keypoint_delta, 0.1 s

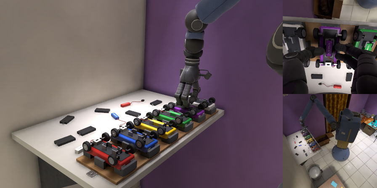R 217 364 995, 0 100 0, -62 0 -78, 29, tips 0 -27 159, 15 23 160, -15 26 161. Base. Camera 1231, 1 31 95, 100 -3 0

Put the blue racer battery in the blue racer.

R500500500503500504497500497t500499500i500502500m500501500 B500500500
